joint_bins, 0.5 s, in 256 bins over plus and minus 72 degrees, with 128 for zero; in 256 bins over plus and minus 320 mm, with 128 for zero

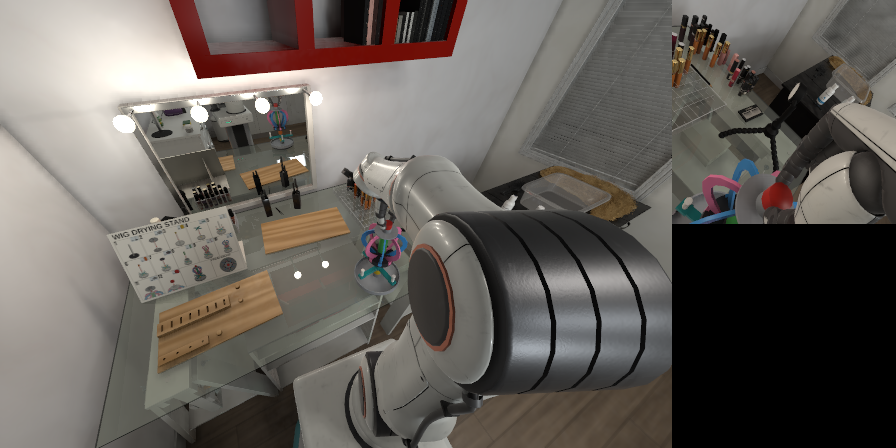R joints 18 -8 125 -56 53 63, 488 -234 339, 2 -1 -100, 35 -94 2, 12, tips 20 43 176, 22 89 178, 10 64 89, -15 61 79, -31 59 72. Torso joints 557. Base. Camera 18 128 872, 68 -25 -69, -34 -94 0

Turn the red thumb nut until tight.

125 131 125 124 137 135 0 129 128 128 128 128 128 128 128 128 128 128 128 128 128 128 128 128 128 128
